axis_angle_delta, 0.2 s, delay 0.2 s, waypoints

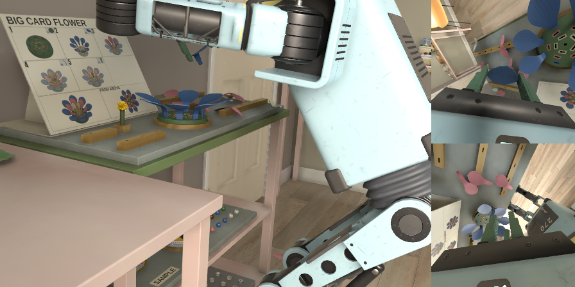R 483 -138 1069, -35 7 -94, -78 -57 24, 24. L 442 -35 1013, -10 -61 -79, 51 65 -57, 62. Base. Camera -219 1121 1085, 44 -86 -25, -88 -47 5

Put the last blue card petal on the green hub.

right position: 0.1 -1.6 -0.3; rotation: 0.15 -0.48 0.86 16.9; gripper: 4.0
left position: 1.0 0.5 -0.6; rotation: 0.30 0.59 0.75 17.5; gripper: 6.0
base: 0.0 0.0 0.0
